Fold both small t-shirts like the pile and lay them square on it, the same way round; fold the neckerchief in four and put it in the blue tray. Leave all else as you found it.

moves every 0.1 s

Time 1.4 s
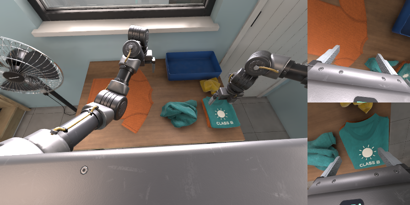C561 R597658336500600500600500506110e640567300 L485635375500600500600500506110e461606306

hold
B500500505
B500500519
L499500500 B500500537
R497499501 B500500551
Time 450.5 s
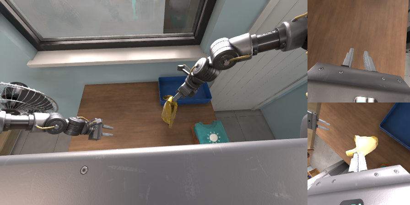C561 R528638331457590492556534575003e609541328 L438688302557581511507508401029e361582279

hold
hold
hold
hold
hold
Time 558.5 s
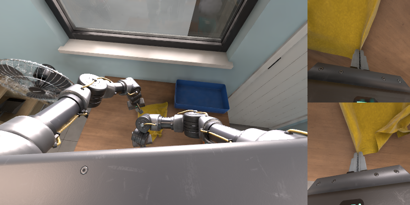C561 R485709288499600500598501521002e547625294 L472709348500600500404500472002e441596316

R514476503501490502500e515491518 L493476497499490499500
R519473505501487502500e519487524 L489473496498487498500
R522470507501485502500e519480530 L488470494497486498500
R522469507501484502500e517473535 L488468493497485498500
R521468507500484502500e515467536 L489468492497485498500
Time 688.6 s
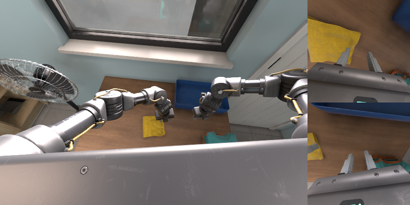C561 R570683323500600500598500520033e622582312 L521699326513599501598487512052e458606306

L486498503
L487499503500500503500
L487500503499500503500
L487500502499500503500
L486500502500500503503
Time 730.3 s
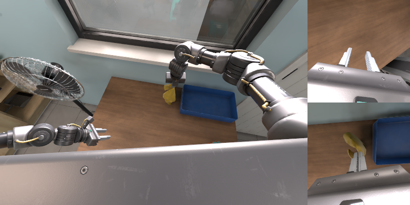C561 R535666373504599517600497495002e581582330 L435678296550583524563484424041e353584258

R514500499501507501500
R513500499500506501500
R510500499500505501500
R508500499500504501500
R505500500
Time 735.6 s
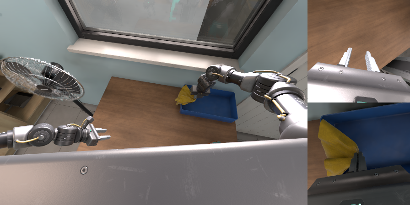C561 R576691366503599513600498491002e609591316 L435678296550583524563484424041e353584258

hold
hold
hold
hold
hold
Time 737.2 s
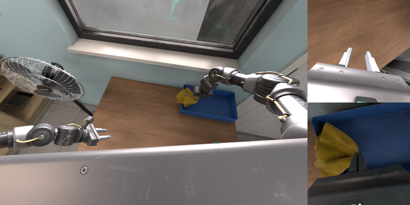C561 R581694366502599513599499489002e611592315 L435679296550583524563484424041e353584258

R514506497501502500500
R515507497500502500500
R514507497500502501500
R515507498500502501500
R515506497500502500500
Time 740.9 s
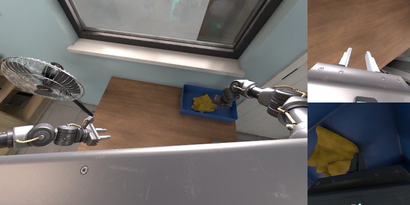C561 R616707353502600508590502456002e622596303 L435678296550583524563484424041e353584258

R501499490498509501500
R501500489499509501500
R501500489499510501500
R501501489499510501500
R501500490499509501500
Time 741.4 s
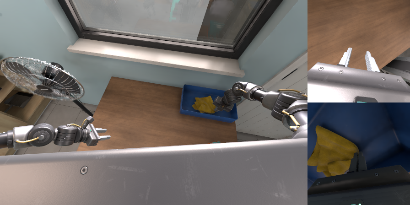C561 R616707348501600506581502442002e625597299 L435678296550583524563484424041e353584259

R501501489499509501500
R501501489499509501500
R502501490499509500500
R503502490499509500500
R504502490499508501500
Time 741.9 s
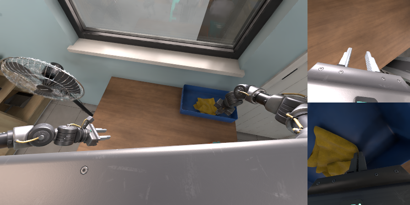C561 R617708343501600504571502430003e628598296 L435678296550583524563484424041e353584258

R504502490500508501500
R504502491500507500500
R504502493499506500500
R503502495499504500500
R502502497499503500500
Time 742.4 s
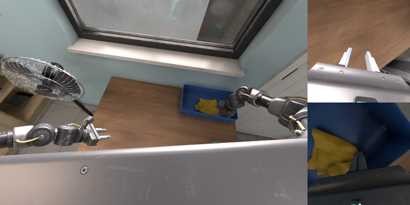C561 R619708340501600504564502423003e630598293 L435678296550583524563484424041e353584259

hold
R501501499
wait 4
R501501501500501500500
R501501502
R501501503499502500500
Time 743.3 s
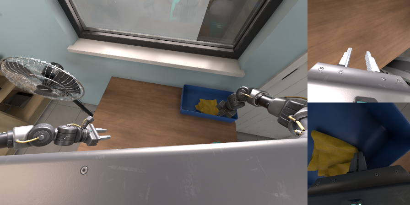C561 R620709340501600503562502422003e630598293 L435678296550583524563484424041e353584259

R501501503499502500500
R502501504499502501500
R503501505499503501500
R503501506
R502501507499502500500
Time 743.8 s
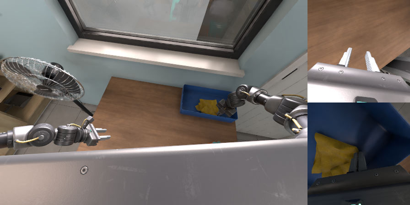C561 R620709342500600501559501419002e627599295 L435678296550583524563484424041e353584259

R502502507
R502502506499502500510
R502502503499501500505
R501501502500501500507
R502501500
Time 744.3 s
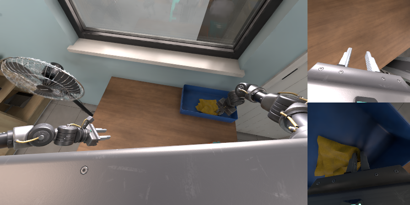C561 R621710344499600500557500418006e624600298 L435678296550583524563484424041e353584258

R501500498
R501500497500500500508
R501500497500500500506
R503500497
R504500495
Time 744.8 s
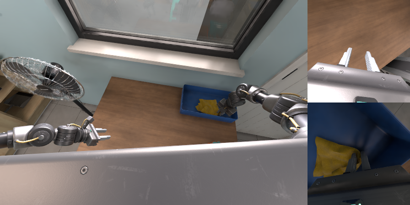C561 R622710343500600500557500418015e625599297 L435678296550583524563484424041e353584258

R505500492e507497497
R506500491
R506500492
R504500493500500500503
R503496495500499500500
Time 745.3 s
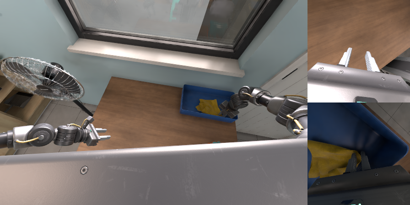C561 R625710339500600500557500418018e629598294 L435678296550583524563484424041e353584259

R502491497501498499505
R501486499501497499500
R499484500501496500500
R498483503502492500500
R494484507502488499504
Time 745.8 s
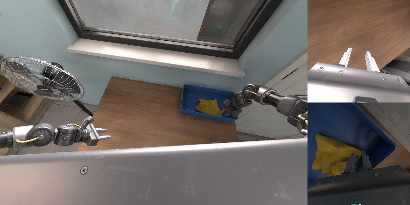C561 R624702339501600503565502424024e634594291 L435678296550583524563484424041e353584259

R489485512502486499500
R485486516502486499500
R483486518502486499500
R482487519502486499500
R481489518502486499500
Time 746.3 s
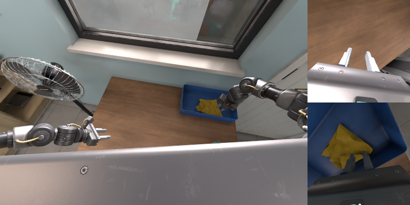C561 R617695348501600507581503442024e634591295 L435678296550583524563484424041e353584258

R481491515502486498504
R483492513502486498500
R483493512502487498500e494496510
R483494511502488499500e494495510
R484494510502488499500
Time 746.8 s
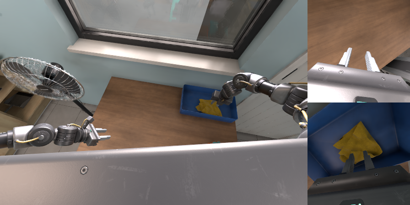C561 R608692354502599511593502463028e630589300 L435679296550583524563484424041e353584258

R486495508501489498500
R486497507501491498500
R487498506501492499503
R490498505501493499500
R493499503501494499500
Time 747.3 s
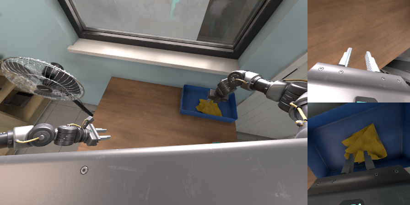C561 R601690357503599513597500477031e627589304 L435679296550583524563484424041e353584258

R494499502500496500500
R495500502500497500500
hold
R499500501
hold
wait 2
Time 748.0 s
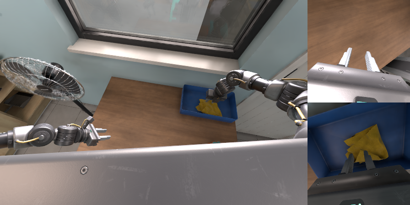C561 R600690358502599513598500481031e626589305 L435679296550583524563484424041e353584259

R498501499500497500500
R496503499499494500500
R493505499498490500500
R491507500497487499500
R489508499497485499500
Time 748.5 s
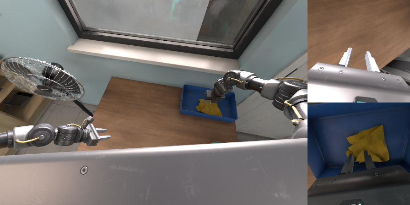C561 R597693358501599511600499496031e624590306 L435679296550583524563484424041e353584259

R489509499497484499500
R489509499496484500500
R488509498496484500500
R489508498497484499500
R489508499497483499500
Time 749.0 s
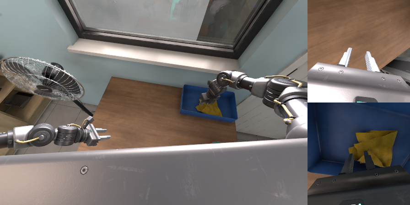C561 R591697357500600505597499524031e617592310 L435679296550583524563484424041e353584258

R489508499497484500500
R489508499497485500500
R492506499497489499500
R495504500498492499500
R497502500499496500500
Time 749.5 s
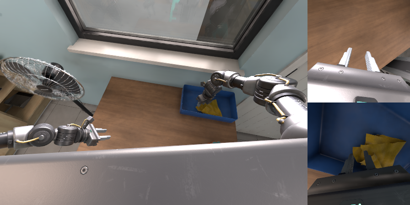C561 R587700357500600500590500544031e611593314 L435679296550583524563484424041e353584258

hold
hold
R501503499501500499500
R500507499501500498500
R500511499501500497500
R500512499501500497500
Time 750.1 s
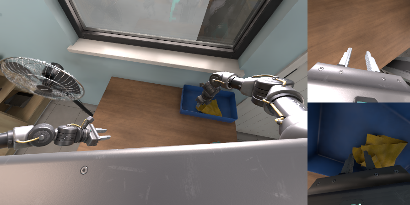C561 R587703356502600501590498544031e609595314 L435679296550583524563484424041e353584259

R500513499502500497500e492505502
R500513499502500497500e492505501
R500511500502500497500
R500509499501500497500
hold
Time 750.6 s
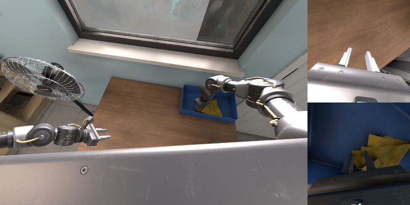C561 R587709356507600504589492544031e605598314 L435679296550583524563484424041e353584259

R500502499500500500497
R500500500500500500509
R500500500
hold
hold
hold
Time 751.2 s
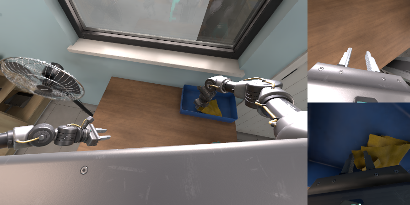C561 R587709356508600504589491544030e604598314 L435679296550583524563484424041e353584258

hold
R500501500
R500502500
R500503500
R500504500
R501504500
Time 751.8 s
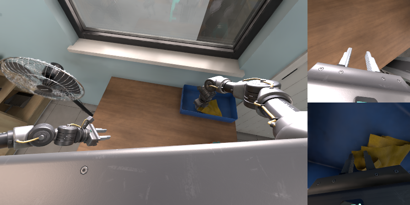C561 R587710356508600504589491544030e603599314 L435679296550583524563484424041e353584258

R501503500
R501503500
R501504500
R501503500500500500496
hold
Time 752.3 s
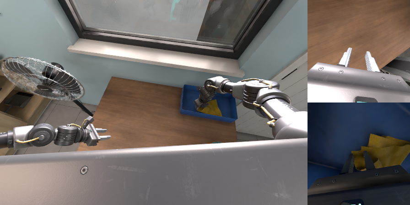C561 R587711356507600503589492544028e603599315 L435679297550583524563484424041e353584259

hold
R502504500
R502504500501500499497
R502503500
R503503501501501499497
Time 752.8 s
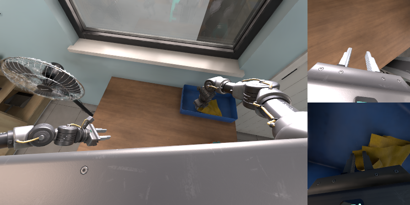C561 R587711356507600504589492544023e603599315 L435679297550583524563484424041e353584259

hold
R503504501500500500497
hold
R503503501500500499497
hold
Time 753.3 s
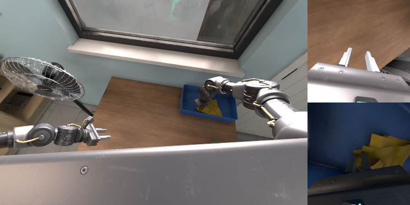C561 R587711356507600503590493544016e603599315 L435679297550583524563484424041e353584259

hold
hold
R503503501501500499496
hold
R503504501
hold
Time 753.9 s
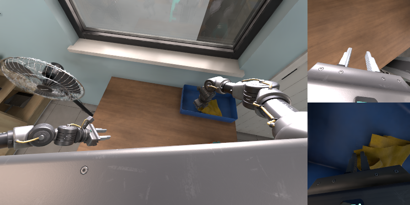C561 R586711356507600504590492544012e603599315 L435679296550583524563484424041e353584259

R503503501500500499494
R503503500500500499494
R504503501501500499495
hold
hold
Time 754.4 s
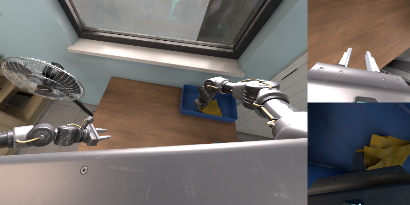C561 R587711356507600504589492544000e603599314 L435679296550583524563484424041e353584259

hold
R503504500
hold
hold
R503503500
hold
hold
R503504500
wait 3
R502499500
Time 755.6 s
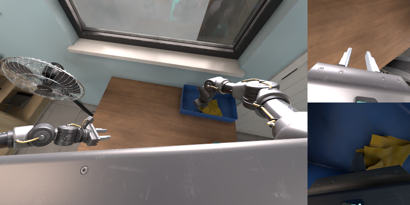C561 R587711356508600504589491544000e603599314 L435679296550583524563484424041e353584259

R502496500
R502491501499500500500
R500487502
R498484503
R497485504
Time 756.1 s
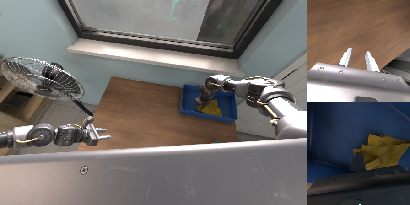C561 R587706357508600503589492544000e605597315 L435679296550583524563484424041e353584259

R498488505
R498492505
R499496503
hold
hold
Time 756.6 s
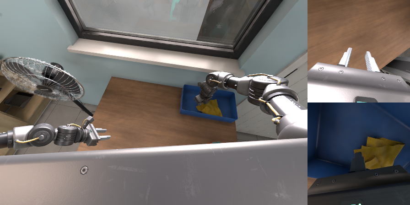C561 R586703358508600503589492544000e606594316 L435679296550583524563484424041e353584258

R501492498501503500510
R503484496501507501517
R506477494501511502500
R509475492500514503521
R511476490500515503500
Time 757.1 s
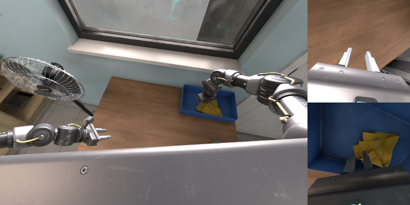C561 R588695356506600504595493531024e614591313 L435679296550583524563484424041e353584258

R513479488499515503507
R514483486498515504500
R515487486498515504503
R514492488499513503500
R511496490499509502500e512494493
